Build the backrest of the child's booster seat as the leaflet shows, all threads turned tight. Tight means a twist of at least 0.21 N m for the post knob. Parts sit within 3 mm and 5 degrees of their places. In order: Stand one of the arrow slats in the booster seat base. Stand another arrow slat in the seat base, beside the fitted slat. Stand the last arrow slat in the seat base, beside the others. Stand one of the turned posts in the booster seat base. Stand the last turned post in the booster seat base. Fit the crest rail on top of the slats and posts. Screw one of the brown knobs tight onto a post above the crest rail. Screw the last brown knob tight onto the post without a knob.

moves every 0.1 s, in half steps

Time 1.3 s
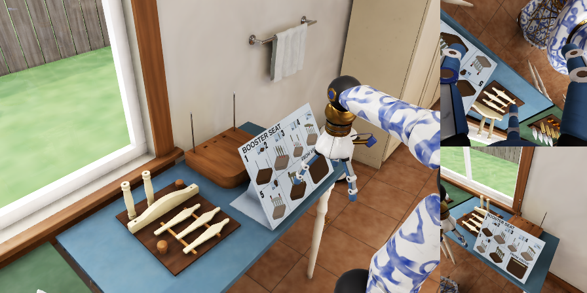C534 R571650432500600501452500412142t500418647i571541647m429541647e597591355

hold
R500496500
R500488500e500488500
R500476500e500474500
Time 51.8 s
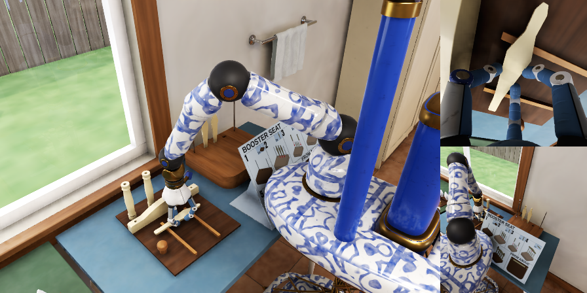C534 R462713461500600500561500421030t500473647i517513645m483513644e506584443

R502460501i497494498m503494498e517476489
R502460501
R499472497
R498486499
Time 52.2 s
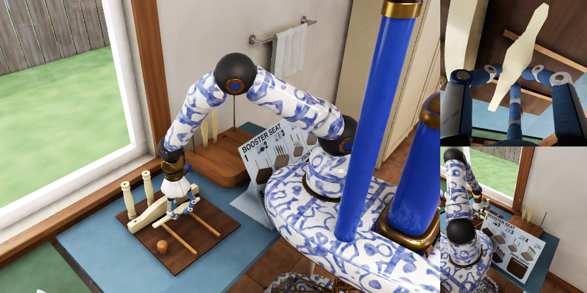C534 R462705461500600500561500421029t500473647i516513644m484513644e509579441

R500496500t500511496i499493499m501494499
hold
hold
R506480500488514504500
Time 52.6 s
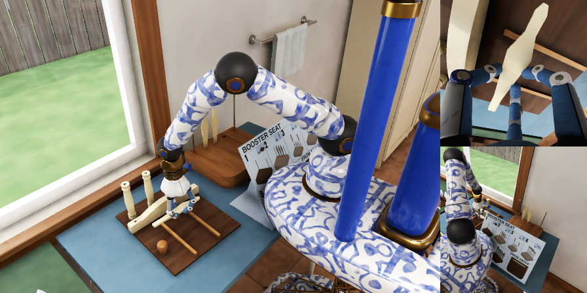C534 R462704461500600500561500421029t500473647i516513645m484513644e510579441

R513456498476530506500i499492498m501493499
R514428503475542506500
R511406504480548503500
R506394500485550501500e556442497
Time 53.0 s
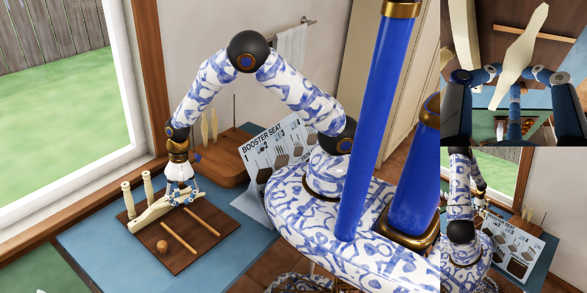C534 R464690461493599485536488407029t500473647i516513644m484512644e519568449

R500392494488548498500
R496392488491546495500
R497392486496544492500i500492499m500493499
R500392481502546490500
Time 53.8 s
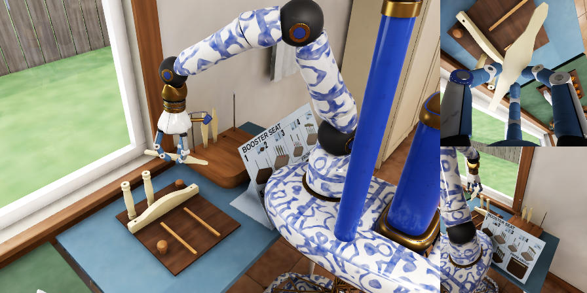C534 R467643455492600496461494408029t500473647i516513645m484512645e544551438

R513428500538562501500e539490467
R509440510539560510500e533494467
R507452515541560517500i501491498m499493499e527496467
R505460523542558524500
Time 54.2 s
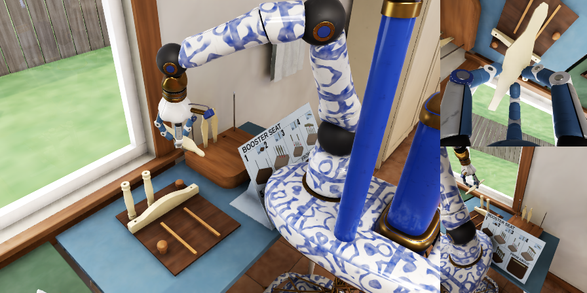C534 R469630458492596527423511437029t500472647i517512645m484512645e552549432

R502466529542554530500
R500472534540550538500
R498476540537548545500
R500482547533546550500
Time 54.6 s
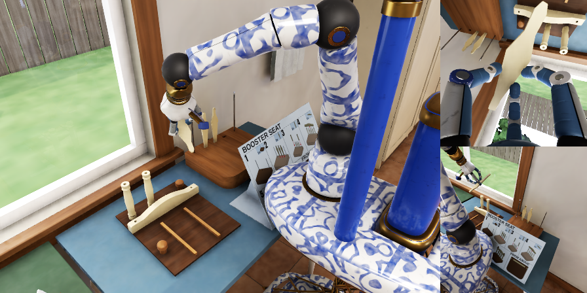C534 R469623466485580557403500475030t500472647i517512644m484512645e557549425

R504488554527542554500
R512496568522542557500e513504481
R520506581515542559500e507500498
R531516592508540556500e503500499
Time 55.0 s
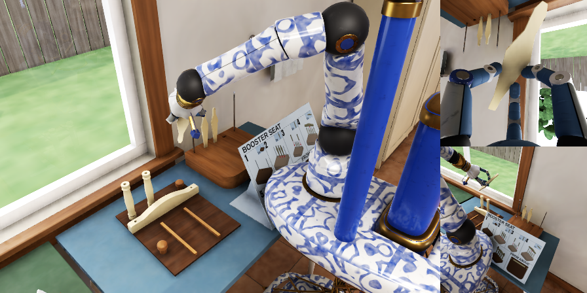C534 R472622481477562575408461504030t500472647i517512644m484512645e559550421

R541522593501538551500i501493499m498493499e496508482
R548524592496538547500e488516468
R551524589491536543500e481518470
R555524588488536540500e475514480
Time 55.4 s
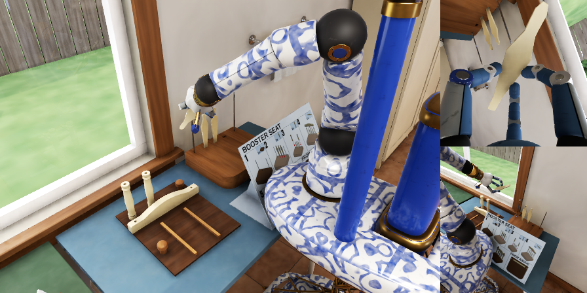C534 R481628502479556580433432530030t500472647i517512644m483512644e557553416

R560526587488538540500e469514493
R560526587488540540500e461514501
R558524587485540541500
R558524587486540544500
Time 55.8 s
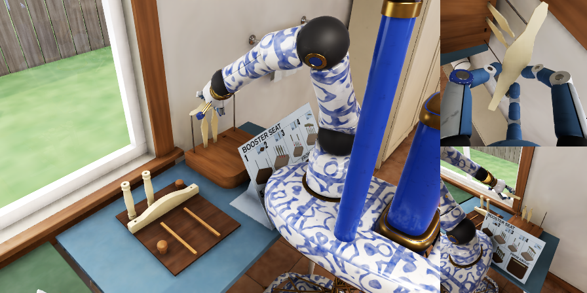C534 R495634521485559579469421553030t500472647i517512644m483512644e548555416

R555524588488540547500
R548524592491538550500
R542528596492536552500
R531534596492532552500
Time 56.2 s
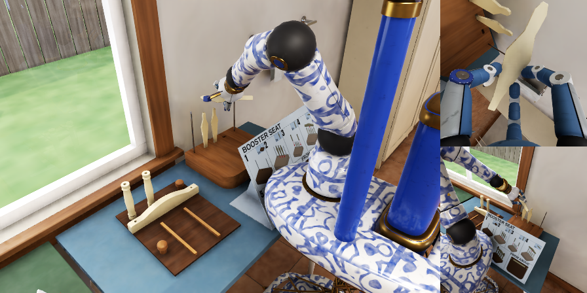C534 R506640541486560579517423562030t500472647i517512644m483512644e534559425

R523540595494526551500
R514550592494520551500
R505562587494514551500e437542609
R499572580496508554500e441554617
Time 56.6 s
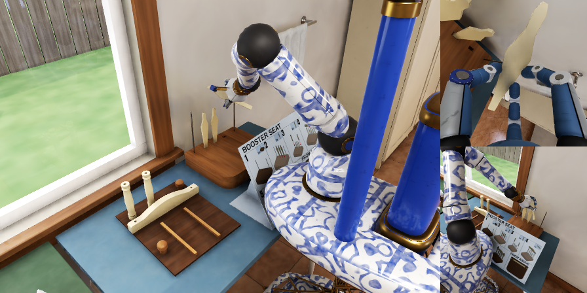C534 R509650562477556579555440559030t500472647i517512644m483512644e520566447

R494582570495502556500e454562628
R490586558494496559500e467570633
R486586544493494561500e480580631
R488570528495492556500e490576609
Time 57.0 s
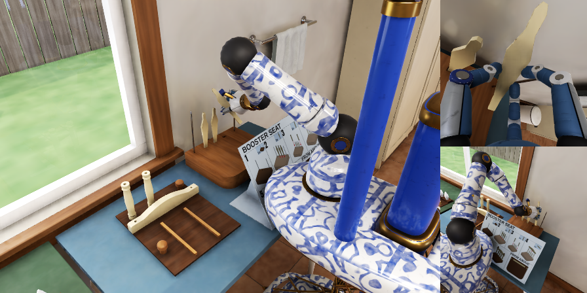C534 R506668575455544577575473560030t500472647i517512644m483512644e512582474

R491552514498490546500t500513495e500570589
R490540505502488541500e505566576
R491532501504488537500e505560563
R496518501502492524500
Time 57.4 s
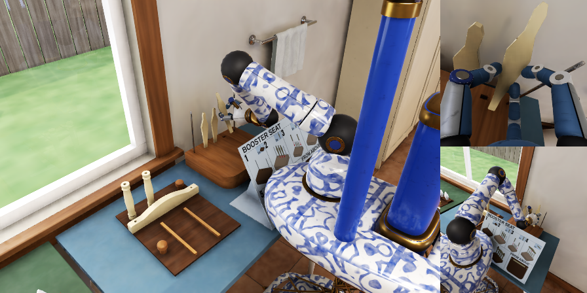C534 R504677577438526574576497565030t500472647i517512644m483512644e513596491

R498506499
hold
hold
R497506497505494517500
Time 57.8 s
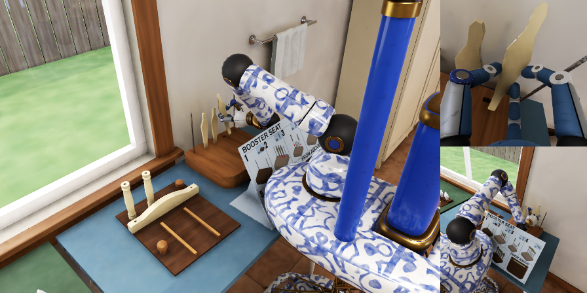C534 R504677577436523573575500566030t500472647i517512644m483512644e513598493

R497510497512490532500
R501508498516488533500
R501502496514490526500e512554536
R501500496510494514500
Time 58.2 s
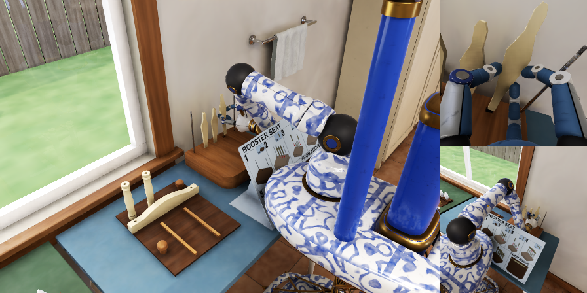C534 R503678576428501569569509572030t500472647i517512644m483512644e516609502

hold
hold
hold
R500502500
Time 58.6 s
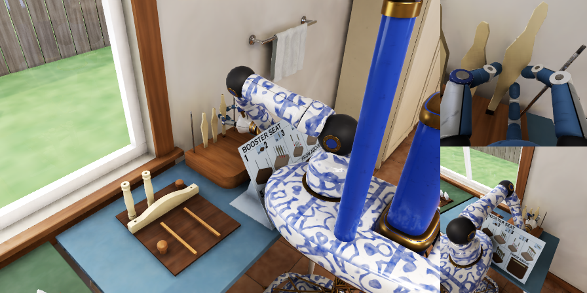C534 R503678576427499569568509573030t500472647i517512644m483512644e516611503

R502506501499500502500
R503510503497500501500
R503510503
R504510501
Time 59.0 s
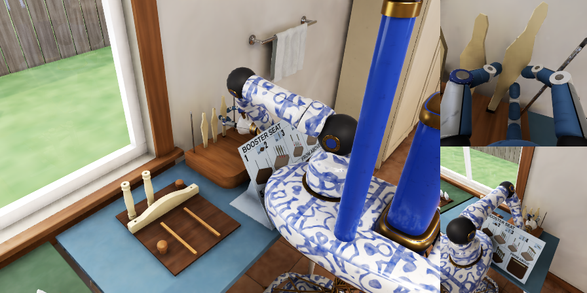C534 R504680577427499569568510573030t500472647i517512644m483512644e516612504

R502512501
R500512500499498502500
R500510500
R500510500
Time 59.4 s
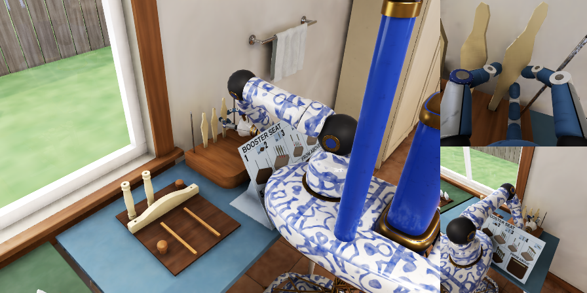C534 R504682577427498568567511573030t500472647i517512644m483512644e517615505

R500512500
R500512500
R500510500
R501510498e493510495
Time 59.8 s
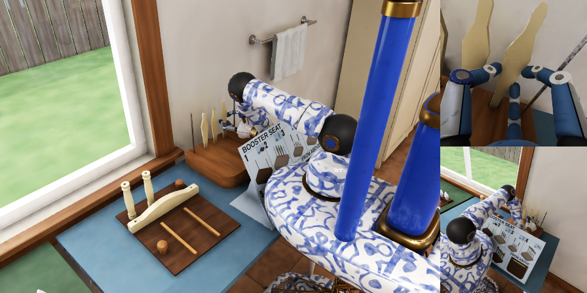C534 R504685577427498568567511573030t500472647i517512644m483512644e517617506

R501510498
R500512500
R500512500t500511496i496495498m504496498
R498510499
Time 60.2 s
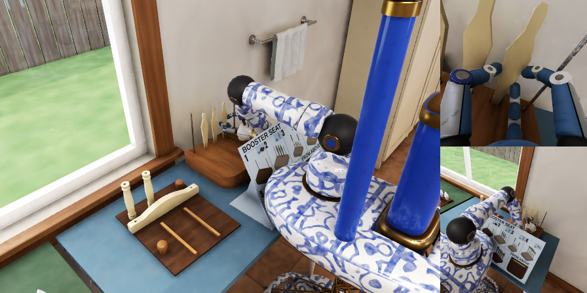C534 R504688577427498568567511573029t500472647i516512644m484512644e517620506

R500508500
R500506500
R500502500
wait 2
Rt500507498i498496499m501496499
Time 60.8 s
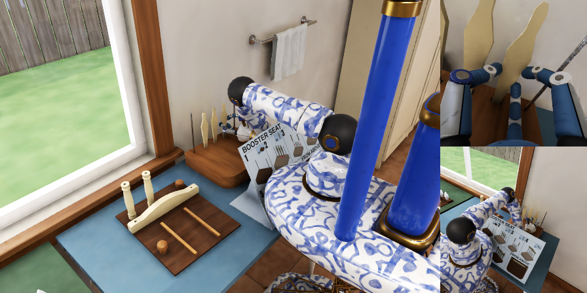C534 R504689577427498568567511573029t500473647i516513644m485513644e517621506

Rt500502500i499499500m500499500
Rt500499500i501500500m499500500
Rt500499500i501501500m498501500
Rt500498499i502501500
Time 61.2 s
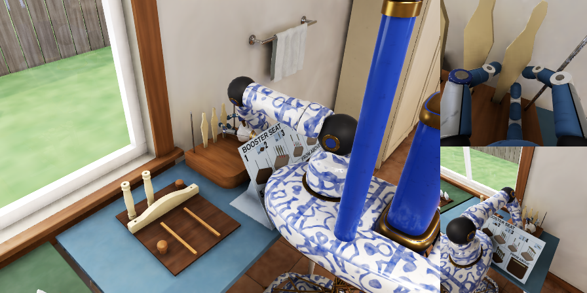C534 R504689577427499568567511573032t500470647i517514645m484514644e517621506

Rt500498499i503501500m497501500
Rt500495500i507503501m492503501
Rt500497500i508502501m491503502
Ri508502501m492502502
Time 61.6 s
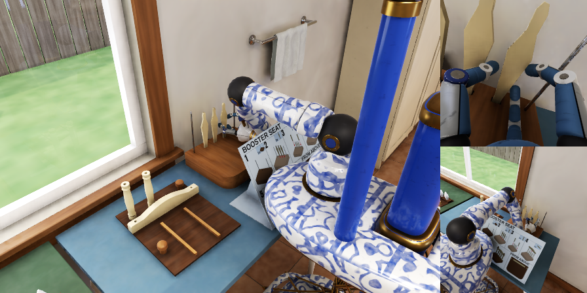C534 R504689577427499568567511573044t500467647i524516645m476516645e517621506

Rm494501501
R504500495500504500500
R514500484500516500500i502500501
R521498476500528500500
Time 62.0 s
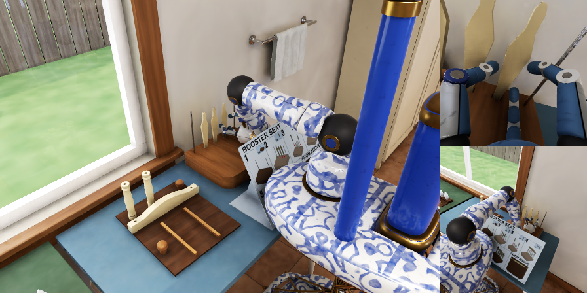C534 R506689575433499574573511567049t500467647i528517646m472517646e516620506

R520498480501534498500
R514498484503536499500e485480477
R511498487506538496500e482480474
R510500489507538488500e482484472
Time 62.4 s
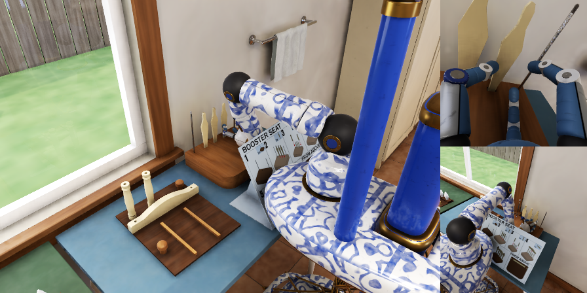C534 R510689572455498589589507545050t500467647i528516647m472517646e513615501

R511500493502540482500
R509502493495540477500
R508502490483536470500
R501502485469530468500
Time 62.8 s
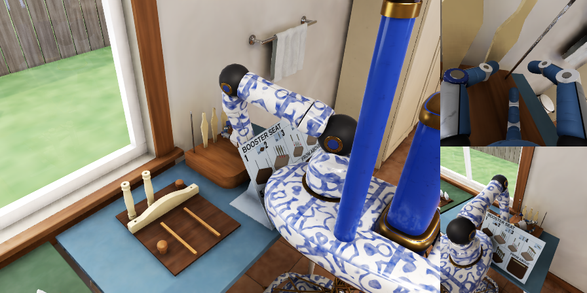C534 R513690570482512598598491519050t500467647i528516647m472517646e511606494

R488500479456518469500
R477496470447502470500
R464488459442486471500
R456478446439472474500
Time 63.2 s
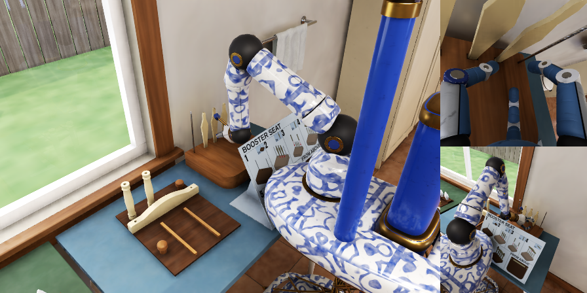C534 R506689561486552584593477529050t500467647i528516647m472517646e518582487

R452468434442460477500
R450462427448454479500
R449456424454450479500
R447452423460448481500
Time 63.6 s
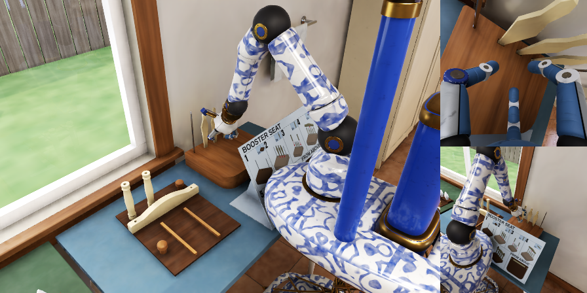C534 R495681544473581553572480567050t500467647i528516647m472517646e533562478

R446454425467450484500
R440456430473454486500
R431460433477458487500
R424466434481460489500
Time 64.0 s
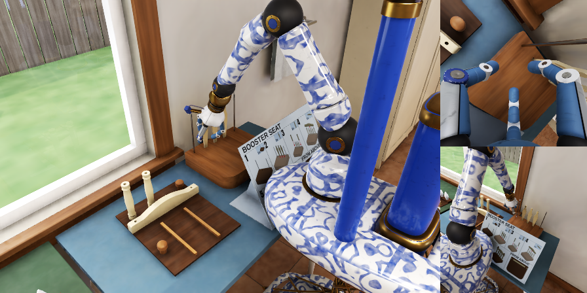C534 R481672527469591526542489590050t500467647i528516647m472517646e539556471

R420472437483464489500
R419478437487468489500e476512496
R417486434491470488500
R418490432494472487500
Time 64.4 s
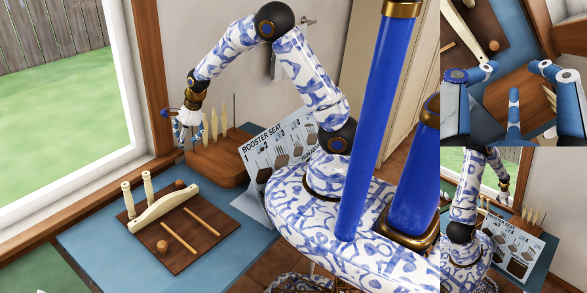C534 R463668512473596511518494598050t500467647i528516647m472517646e534558468

R419494430497474486500
R419498429501474485500
R423502425506472483500
R426506422509472482500
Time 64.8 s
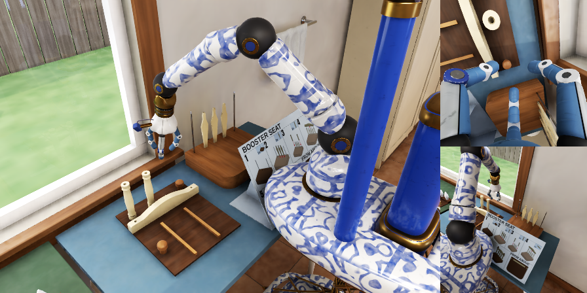C534 R446668496484598509497491600050t500467647i528516647m472517646e522566462

R430512424512472483500
R440516432514472486500
R455516448510478489500
R472512466506486494500
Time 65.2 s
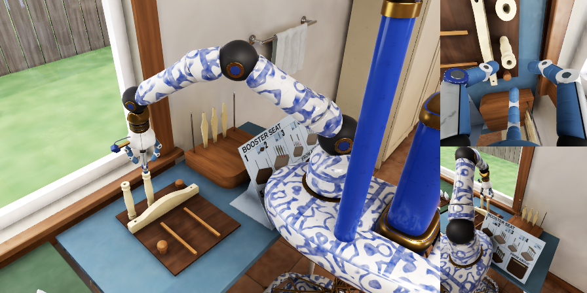C534 R434671482493599515478484596050t500467647i528516647m472517646e511576454

R488506485503492499500
hold
R500498500
hold
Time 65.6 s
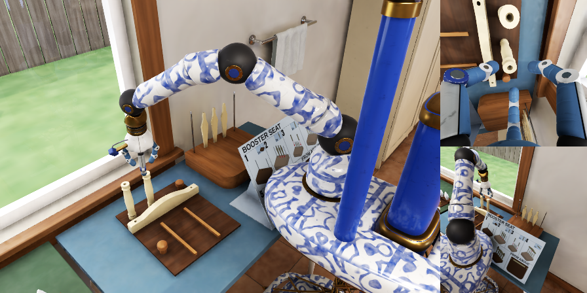C534 R433671481492599516475483595050t500467647i528516647m472517646e510578453

R502506501t500503500i498499500m502498501
R507522498t500504499i495497499m503498499
R510538497t500501500i499500500m499500500
R507546498t500501500i499500500m500499500
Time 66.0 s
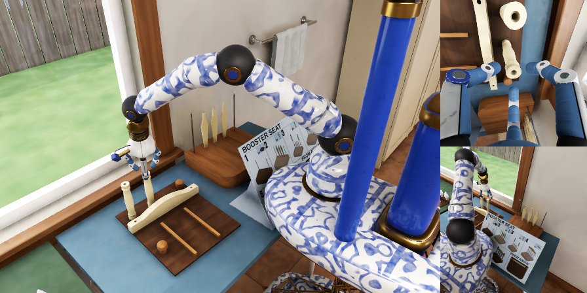C534 R435677481492599515475483595045t500469646i526515646m473516646e510579453

R504546499i501501500
R502540501
R500530500m501500500
hold
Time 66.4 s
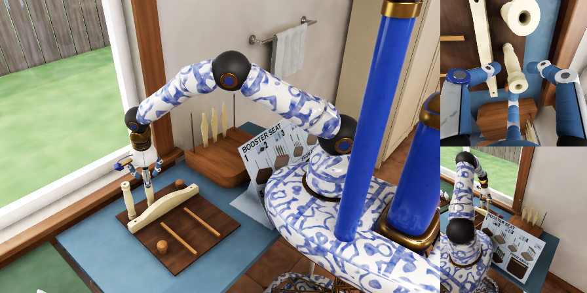C534 R435685481493599515475483595045t500470646i526516646m473515646e507582453

R502504501
hold
hold
Rt500504500i497498500m503498500
Rt500509500i492495500m508495500
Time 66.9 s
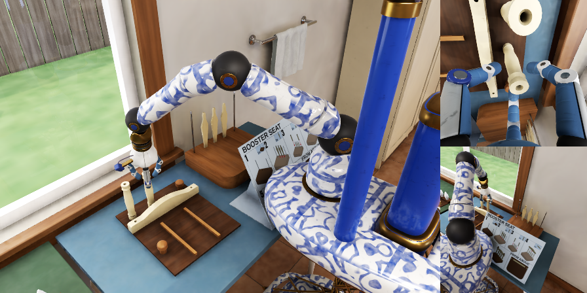C534 R435685481492599515476483595042t500472647i525515646m475515646e507582453

Rt500512500i490494500m510494500
Rt500512500i490494500m510494500
Rt500501499i498499499m502499499
Rt500503498i495497497m506497497
